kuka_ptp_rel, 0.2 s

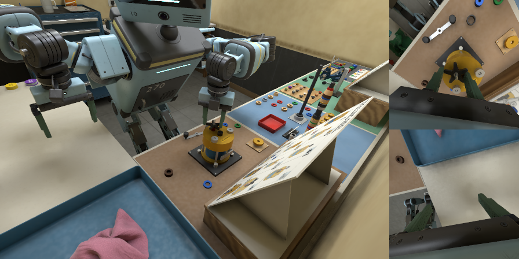R joints 68 128 -22 131 125 -83 20, 294 -439 211, 0 0 -100, 0 -100 0, 110. L joints 138 7 -90 92 -77 91 28, 464 -39 145, 0 0 -100, 84 55 0, 48. Torso joints 288. Base. Camera 862 -513 577, -57 55 -61, 66 75 6

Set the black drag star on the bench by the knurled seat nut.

R: PTP_REL {A1 0.14, A2 0.04, A3 -0.14, A4 0.05, A5 0.00, A6 0.01, A7 -0.06}
L: PTP_REL {A1 1.10, A2 -0.30, A3 -1.28, A4 -0.41, A5 1.04, A6 -1.05, A7 22.44}
L: GRIP(37.7)
